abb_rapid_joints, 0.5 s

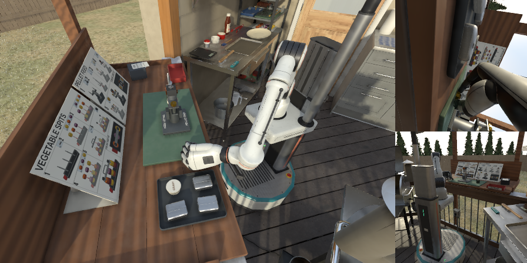R joints -40 36 94 -103 84 29, 667 179 976, 13 -89 -44, 99 14 1, 9, tips 21 44 177, 22 89 178, 9 62 97, -14 57 87, -30 57 78. Torso joints 492. Base. Camera 819 696 1649, -25 -66 -71, -94 35 0
MoveAbsJ [-40.4,36.1,93.7,-103.0,84.4,29.1], vmax, fine, tool0;
g_MoveTo 9.5;
Set_thumb [20.6,44.4,176.6];
Set_index [22.1,88.7,178.1];
Set_middle [9.2,61.6,97.4];
Set_ring [-13.6,57.0,86.5];
Set_little [-29.6,56.6,77.7];
Set_torso [492.4];
Set_base [0.0,0.0,0.0];

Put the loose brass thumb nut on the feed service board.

MoveAbsJ [-39.8,33.6,92.4,-99.9,84.5,26.5], vmax, fine, tool0;
g_MoveTo 0.0;
Set_thumb [21.8,52.5,174.3];
Set_index [22.8,81.5,176.2];
Set_middle [9.3,62.2,90.1];
Set_ring [-14.3,59.2,80.5];
Set_little [-30.0,58.3,72.8];
Set_base [-0.1,-0.1,0.0];
